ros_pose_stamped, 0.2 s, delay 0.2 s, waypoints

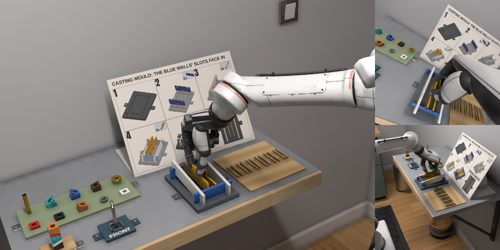R 537 235 82, 1 12 -99, 100 -4 0, 12, tips 21 44 176, 22 92 178, 9 62 94, -14 58 84, -30 54 79. Camera -462 752 803, 79 -40 -47, -48 -87 -8
pose: {position: {x: 0.5373, y: 0.2347, z: 0.0821}, orientation: {x: -0.720, y: -0.692, z: -0.044, w: 0.041}}
gripper: {position: 0.0117}
thumb: {thumb_x: 0.0213, thumb_y: 0.0437, thumb_z: 0.1761}
index: {index_x: 0.0217, index_y: 0.0918, index_z: 0.1781}
middle: {middle_x: 0.0092, middle_y: 0.0616, middle_z: 0.0940}
ring: {ring_x: -0.0136, ring_y: 0.0578, ring_z: 0.0842}
little: {little_x: -0.0301, little_y: 0.0540, little_z: 0.0792}

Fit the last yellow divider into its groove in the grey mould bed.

pose: {position: {x: 0.5373, y: 0.2346, z: 0.0724}, orientation: {x: -0.720, y: -0.691, z: -0.044, w: 0.041}}
gripper: {position: 0.0000}
thumb: {thumb_x: 0.0222, thumb_y: 0.0528, thumb_z: 0.1732}
index: {index_x: 0.0231, index_y: 0.0802, index_z: 0.1749}
middle: {middle_x: 0.0090, middle_y: 0.0614, middle_z: 0.0957}
ring: {ring_x: -0.0139, ring_y: 0.0581, ring_z: 0.0844}
little: {little_x: -0.0287, little_y: 0.0547, little_z: 0.0791}
